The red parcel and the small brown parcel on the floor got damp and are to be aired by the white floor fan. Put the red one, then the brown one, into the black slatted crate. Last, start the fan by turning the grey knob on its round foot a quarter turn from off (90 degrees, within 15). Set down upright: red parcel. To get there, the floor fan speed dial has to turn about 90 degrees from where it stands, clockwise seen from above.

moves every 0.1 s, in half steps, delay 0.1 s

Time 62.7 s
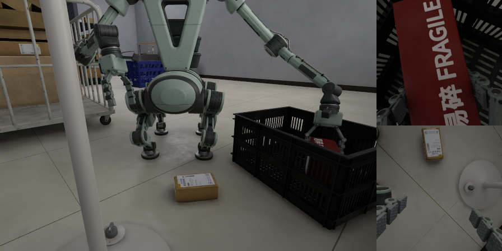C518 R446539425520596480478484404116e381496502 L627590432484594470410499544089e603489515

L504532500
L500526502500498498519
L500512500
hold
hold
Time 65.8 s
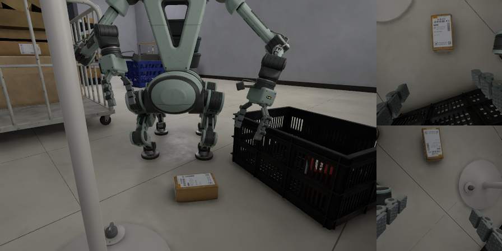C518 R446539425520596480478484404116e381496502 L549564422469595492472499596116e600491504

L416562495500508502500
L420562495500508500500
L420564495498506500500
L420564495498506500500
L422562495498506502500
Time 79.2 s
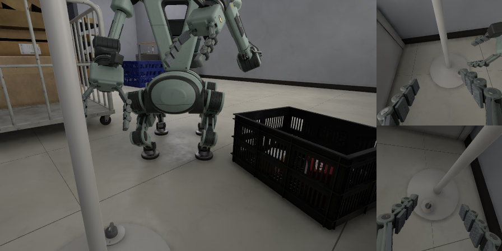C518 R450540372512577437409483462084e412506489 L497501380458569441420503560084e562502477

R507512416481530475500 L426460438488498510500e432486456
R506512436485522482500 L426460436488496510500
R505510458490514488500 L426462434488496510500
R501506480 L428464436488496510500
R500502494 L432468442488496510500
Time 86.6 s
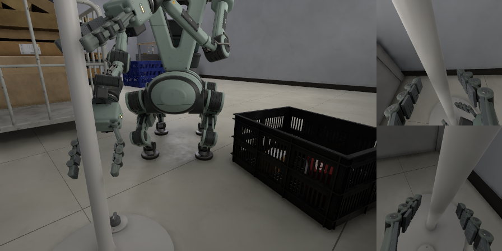C518 R452556351509565425401500489072e428505480 L455494351452550428417500556072e529494461

Re470498507 L508498512502500500500
R500502502500500500490e470492493
R497516526506498502500e472500509 L521502521504498498500
R492536560514498504480e477512533 L552504550510496494509
R490556572520498503500 L570510562516494493500
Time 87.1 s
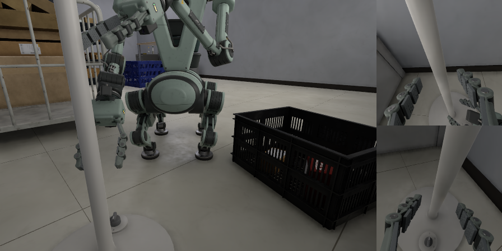C518 R451558360508568427401500488072e421507485 L461493358453551429417500555072e533498465

R492568568522498503472 L574514562518492491514
R492578560524500503500 L574516562520492489500
R494584550526500503483 L574520560520492489519
R497584532526498503500 L578522559522490489500
R498584512524498503488 L580524557522488489509
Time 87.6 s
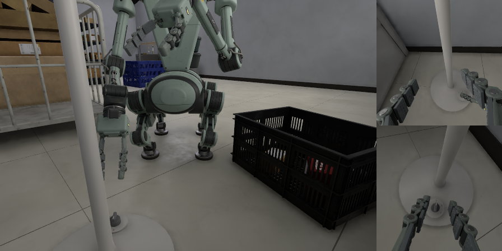C518 R449577378506582443401499487036e419509491 L481496375462566435413498549091e544503473

R502568500518498503500 L576524555520488489500
R502546490512500502500 L572524554520488487500
R500524490508500502500 L557518542518490489500
R500508496 L543514529514494492500
L525508517508496496500
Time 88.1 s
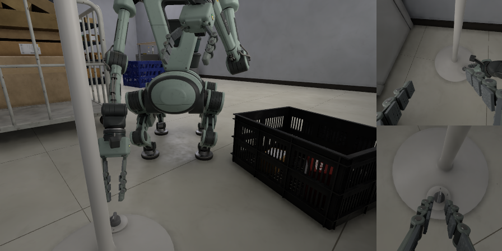C518 R448594378505590457401499486024e425505480 L501502390476579444408499539100e553506480

hold
L502502502
hold
L500500500
hold
hold
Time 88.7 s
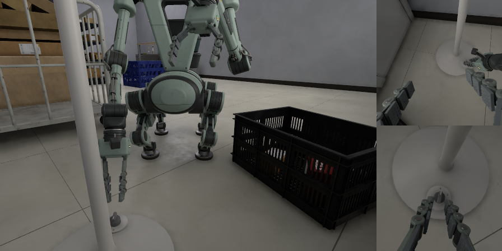C518 R449594378505590457401498486024e426505479 L504503392478582447407500537100e554506480

L498498500
hold
hold
R498514496500500500496
R498528490
R499534484500498500500
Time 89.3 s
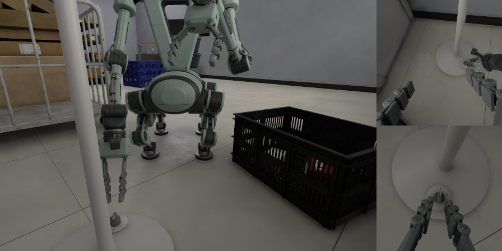C518 R448595377505590457401498486024e426504478 L504503392478582447407500537100e554506480

R499534484
R502526488
R500516492
R500508496
hold
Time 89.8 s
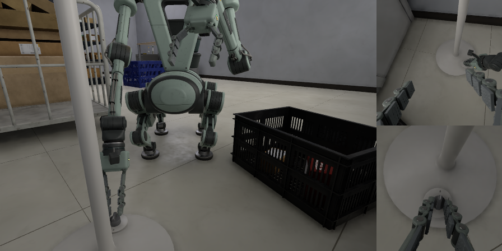C518 R448603374505590457401499485020e433497467 L504503392478582447407500537100e554506480

hold
R498500500500500502480
hold
hold
hold
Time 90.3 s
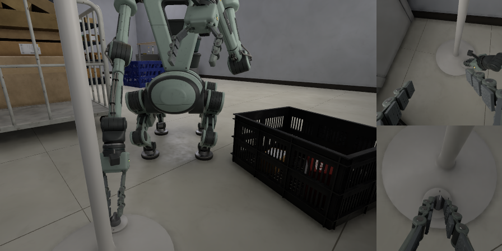C518 R448603374504590457401498485020e434496467 L504503392478582447407500537100e554506480

hold
hold
hold
hold
hold
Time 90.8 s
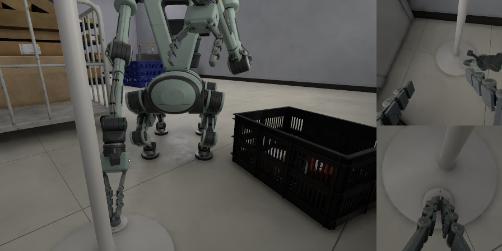C518 R448603374504590457401498485009e434496467 L504503392478582447407500537100e554506480

hold
R498500500502516492500
R498500500501534484500
R498498500501546478500
R498498500503554474500
R498498498503562470500
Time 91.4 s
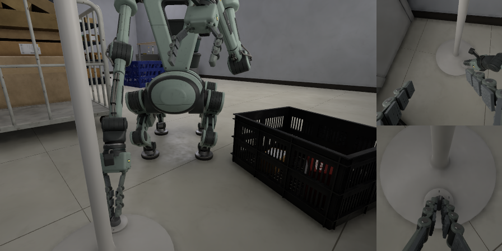C518 R448604374504590457401508507009e435497467 L504503392478582447407500537100e554506480

R498498500503568468500
R498498500503570466500
R498498500503570466500
R496498500503566466500
R496500500503562468500
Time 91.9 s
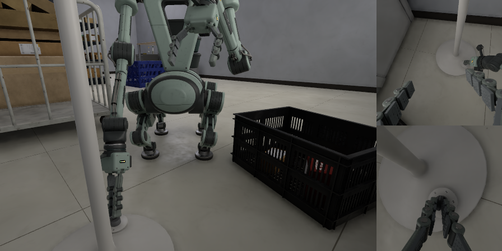C518 R449604374504590457430533564011e437496467 L504503392478582447407500537100e554506480

R496500500503558472500
R496500500503550478500
R496502502501542480500
R496502502501534484500
R496502502502520492500
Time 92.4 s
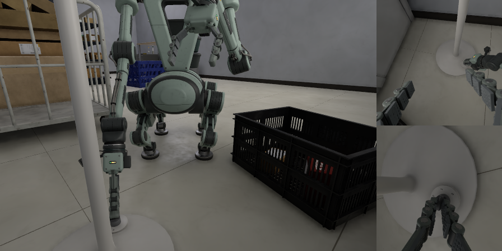C518 R449604373505590457479543588010e438496466 L504503392478582447407500537100e554506480

hold
hold
hold
hold
hold
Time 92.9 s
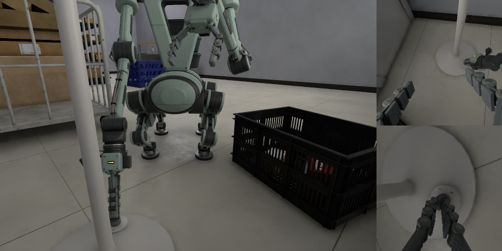C518 R449604373505590457488543590010e439496466 L504503392478582447407500537100e554506480

hold
hold
hold
hold
hold
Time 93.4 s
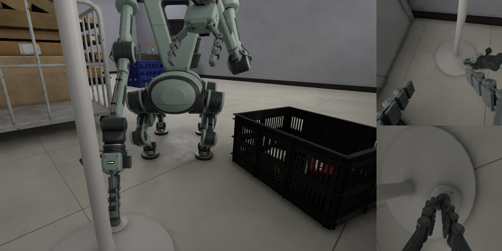C518 R449604373505590457488543590010e439496466 L504503392478582447407500537100e554506480

hold
hold
hold
hold
hold
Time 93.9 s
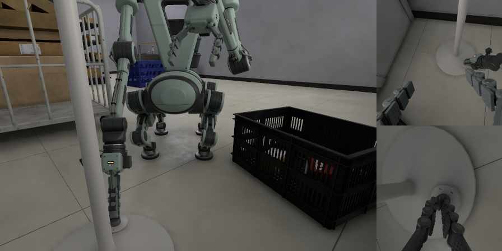C518 R449604373505590457488543590010e439496466 L504503392478582447407500537100e554506480

hold
hold
hold
hold
hold
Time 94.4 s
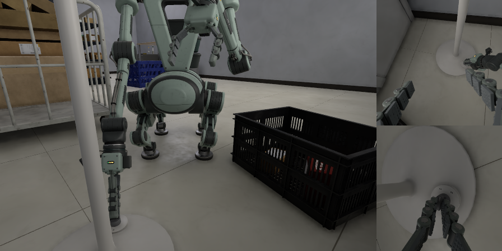C518 R449604373505590457488543590010e439496466 L504503392478582447407500537100e554506480

hold
hold
hold
hold
hold
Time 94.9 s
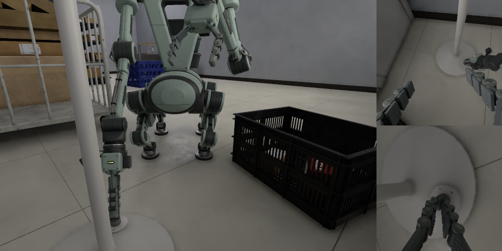C518 R449604373505590457488543590010e439496466 L504503392478582447407500537100e554506480

hold
hold
hold
R496502502500500500512
hold
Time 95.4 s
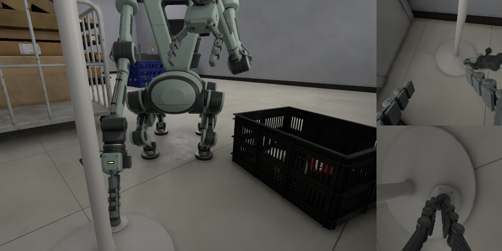C518 R449604373505590457488543590010e439496466 L504503392478582447407500537100e554506480

hold
hold
hold
hold
hold
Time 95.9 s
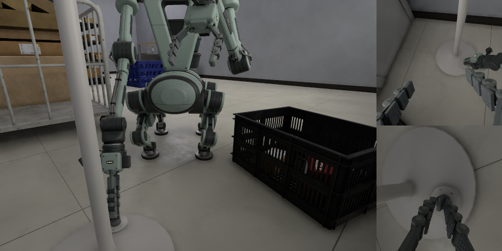C518 R448603373505590457488543589021e438496466 L504503392478582447407500537100e554506480

hold
R500494504
R500476512
R499466516e484544565
R498480510e477522535
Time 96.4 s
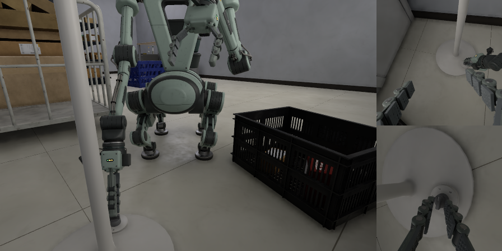C518 R448601375505590457488543590022e438501473 L504503392478582447407500537100e554506480

R502496504e476504505
Re476498495
Re478496493
R498492504500500500520e474504507
R499462518e465522541
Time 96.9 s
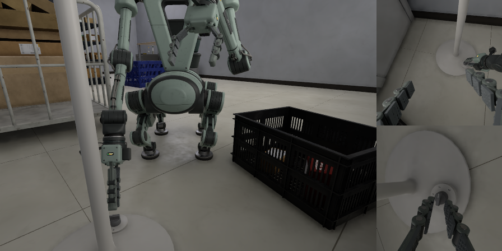C518 R448599376504590457488543590022e432503476 L504503392478582447407500537100e554506480

R497436534500500498540
R495424544500500498540
R494422546500500500540
R495432538500500500533
R497452526
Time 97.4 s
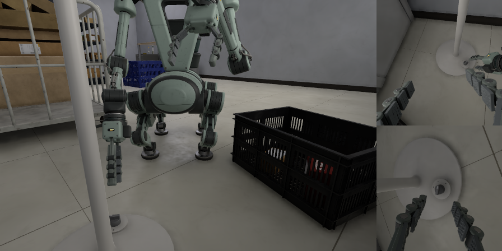C518 R447582386505590457489543589061e422510493 L504503392478582447407500537100e554506480

R496476514
R498492504
hold
hold
hold
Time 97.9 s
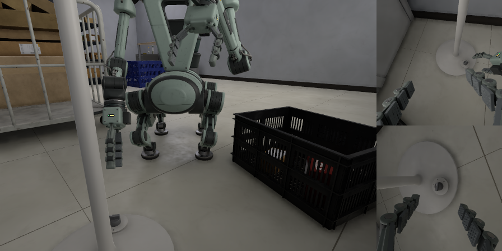C518 R447575390505590457489543589080e420511497 L504503392478582447407500537100e554506480

hold
hold
hold
hold
hold
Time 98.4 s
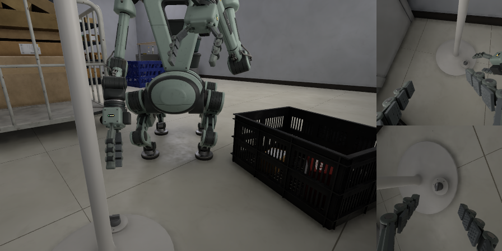C518 R447575389505590457489543589080e420511497 L504503392478582447407500537100e554506480

hold
hold
hold
hold
hold
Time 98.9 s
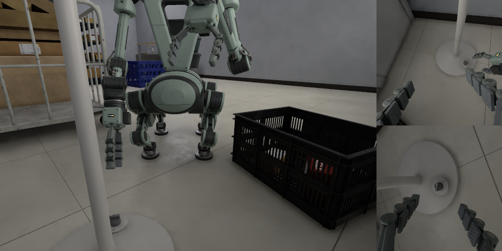C518 R447575389505590457489543589080e420511497 L504503392478582447407500537100e554506480

hold
hold
hold
hold
hold
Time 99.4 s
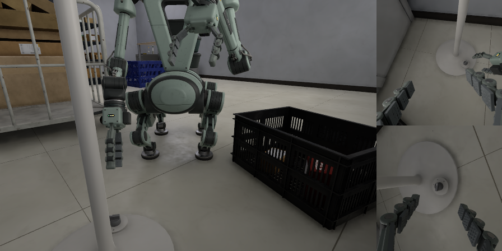C518 R447575389505590457489543589080e420511497 L504503392478582447407500537100e554506480

hold
hold
hold
hold
hold
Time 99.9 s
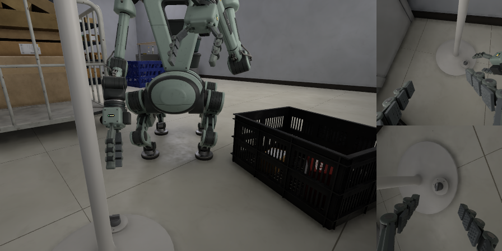C518 R447575389505590457489543589080e420511497 L504503392478582447407500537100e554506480

hold
hold
hold
hold
hold
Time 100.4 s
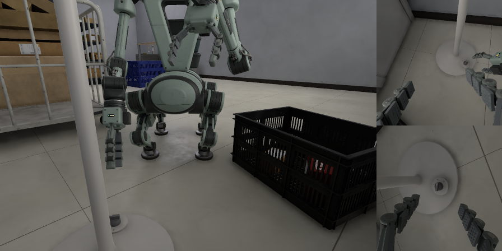C518 R447575389505590457489543589080e420511497 L504503392478582447407500537100e554506480

hold
hold
hold
hold
hold
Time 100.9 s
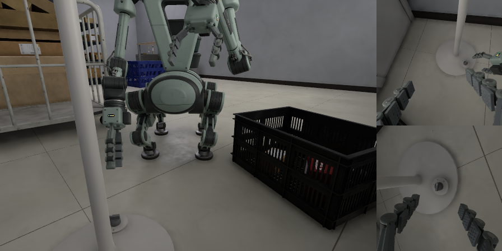C518 R447575389505590457489543589080e420511497 L504503392478582447407500537100e554506480

hold
hold
hold
hold
hold
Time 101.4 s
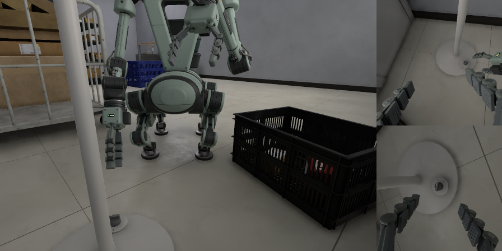C518 R447575389505590457489543589080e420511497 L504503392478582447407500537100e554506480

hold
hold
hold
hold
hold
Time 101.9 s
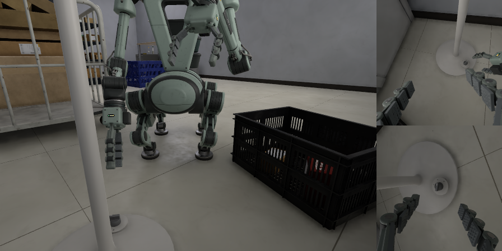C518 R447575389505590457489543589080e420511497 L504503392478582447407500537100e554506480

hold
hold
hold
hold
hold
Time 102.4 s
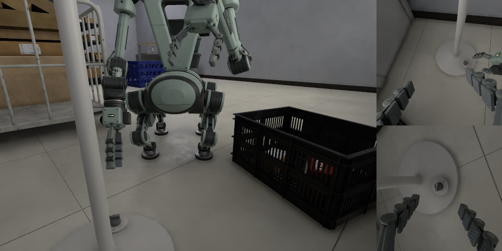C518 R447575389505590457489543589080e420511497 L504503392478582447407500537100e554506480

hold
hold
hold
hold
hold
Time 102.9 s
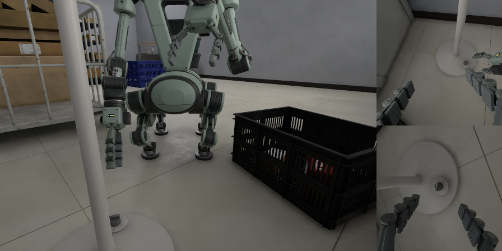C518 R447575389505590457489543589080e420511497 L504503392478582447407500537100e554506480

hold
hold
hold
hold
hold
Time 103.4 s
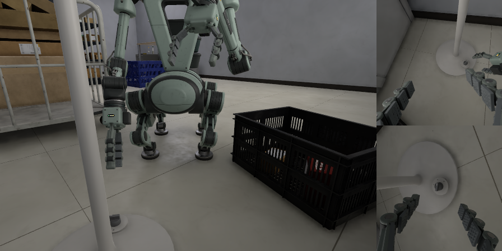C518 R447575389505590457489543589080e420511497 L504503392478582447407500537100e554506480

hold
hold
hold
hold
hold
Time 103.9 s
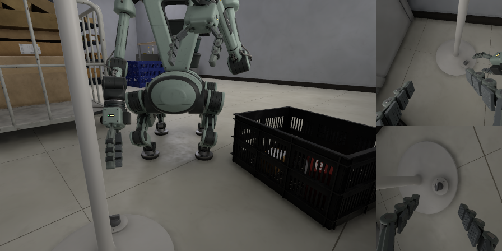C518 R447575389505590457489543589080e420511497 L504503392478582447407500537100e554506480

hold
hold
hold
hold
hold
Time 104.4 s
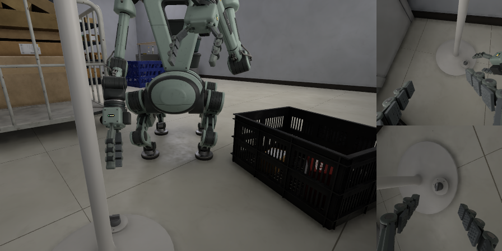C518 R447575389505590457489543589080e420511497 L504503392478582447407500537100e554506480

hold
hold
hold
hold
hold
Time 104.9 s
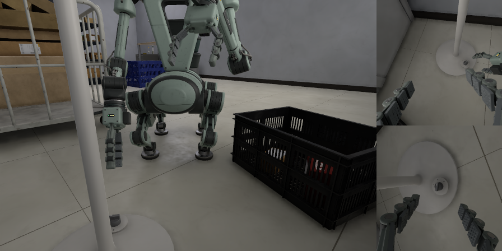C518 R447575389505590457489543589080e420511497 L504503392478582447407500537100e554506480

hold
hold
hold
hold
hold
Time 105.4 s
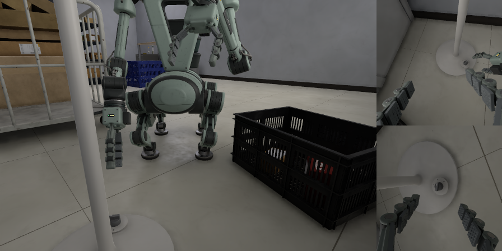C518 R447575389505590457489543589080e420511497 L504503392478582447407500537100e554506480

hold
hold
hold
hold
hold
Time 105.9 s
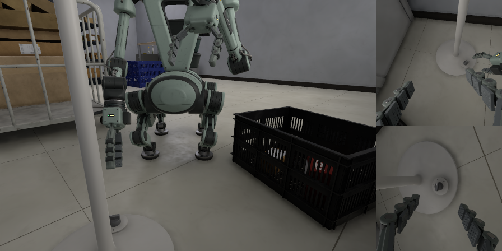C518 R447575389505590457489543589080e420511497 L504503392478582447407500537100e554506480

done
